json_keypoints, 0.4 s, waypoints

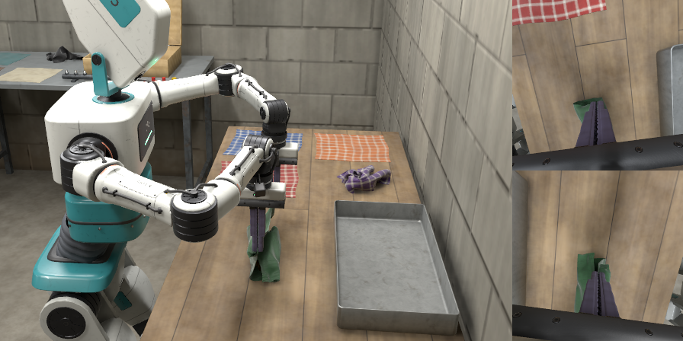R 426 -137 88, 0 1 -100, -100 10 0, 2. L 467 83 103, 0 0 -100, 100 -9 0, 2. Base. Camera 432 -1441 876, -1 91 -41, 100 1 0
{"right": {"points": [426.0, -137.8, 208.4, 437.0, -138.3, 88.4, 414.9, -136.1, 88.4]}, "left": {"points": [467.3, 82.6, 223.3, 478.0, 82.1, 103.3, 455.7, 84.2, 103.4]}, "base": [0.0, 0.0, 0.000]}

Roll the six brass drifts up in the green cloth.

{"right": {"points": [439.6, -141.5, 193.9, 449.6, -142.1, 73.9, 429.7, -140.3, 73.9]}, "left": {"points": [485.6, 80.0, 203.3, 498.1, 78.6, 83.4, 473.8, 80.6, 83.3]}, "base": [-0.4, 0.0, 0.000]}
